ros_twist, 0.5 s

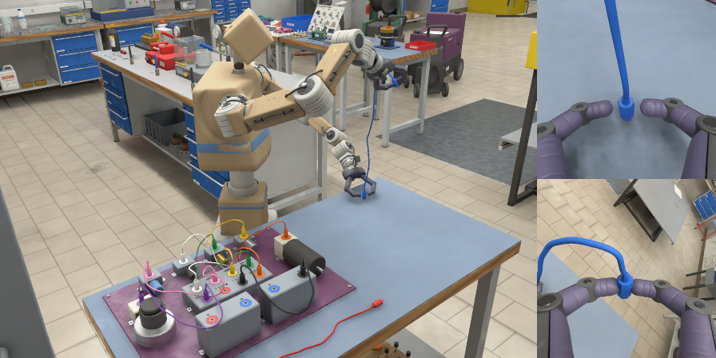R 566 -97 453, 59 57 -57, 78 -23 58, 9, tips 0 -15 130, 0 11 131. L 481 -80 17, 32 -84 -44, -93 -37 4, 26, tips 0 21 130, 0 -21 131. Base. Camera 267 -1730 906, -8 89 -44, 100 7 -4

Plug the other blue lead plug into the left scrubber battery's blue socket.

right_twist: {linear: {x: 0.000, y: 0.000, z: 0.000}, angular: {x: 0.00, y: 0.00, z: 0.00}}
right_gripper: {position: 0.000}
right_thumb: {thumb_x: 0.000, thumb_y: 0.000, thumb_z: 0.000}
right_index: {index_x: 0.000, index_y: 0.000, index_z: 0.000}
left_twist: {linear: {x: 0.000, y: 0.001, z: -0.001}, angular: {x: 0.00, y: 0.00, z: 0.00}}
left_gripper: {position: 0.017}
left_thumb: {thumb_x: 0.000, thumb_y: -0.009, thumb_z: -0.001}
left_index: {index_x: 0.000, index_y: 0.011, index_z: 0.000}
cmd_vel: {linear: {x: 0.000, y: 0.000}, angular: {z: 0.000}}
